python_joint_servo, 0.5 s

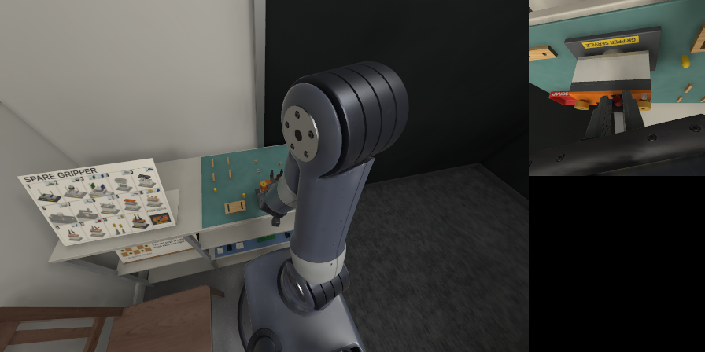R joints -15 20 139 -128 26 -47, 388 18 132, 64 -19 -74, -1 97 -26, 19. Torso joints 514. Base. Head -13 52. Camera 14 151 732, 60 -15 -79, -23 -97 1
arm.servo_j([-0.263, 0.348, 2.421, -2.226, 0.450, -0.823])
arm.gripper.move(0.019)
torso.move(0.514)
base.move(0.000, 0.000, 0.000)
head.move(-0.230, 0.906)

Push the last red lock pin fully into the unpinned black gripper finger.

arm.servo_j([-0.167, 0.190, 2.410, -1.748, 0.356, -0.944])
arm.gripper.move(0.026)
